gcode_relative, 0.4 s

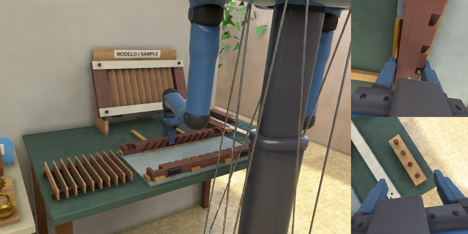R 419 -389 181, 52 0 -85, 0 -100 0, 94. L 406 265 28, 0 0 -100, -92 -38 0, 50. Base. Camera -903 494 558, 94 -19 -30, -18 -98 5

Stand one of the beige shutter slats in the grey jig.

T2 G91 G1 X-0.2 Y0.0 Z4.3 A0.0 B0.0 C0.0 S61.8
